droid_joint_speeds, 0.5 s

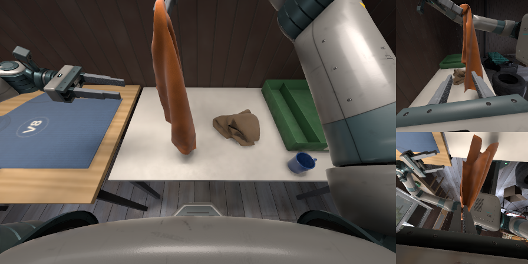R joints 107 3 -74 52 154 -115 -93, 504 79 552, -75 32 -57, -24 -95 -21, 6. L joints 99 81 -104 111 -13 54 -86, 508 272 352, 11 -97 -23, -99 -11 1, 60. Torso joints 700. Base. Head 0 54. Camera 128 3 635, 58 0 -82, 0 -100 0

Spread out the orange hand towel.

[0.18, 0.01, -0.44, -0.01, 0.30, 0.03, -0.28, 0.96, 0.09, -0.02, -0.12, -0.01, 0.06, 0.00, -0.06, 0.53, 0.001, 0.000, 0.000, 0.000, 0.00, 0.00]
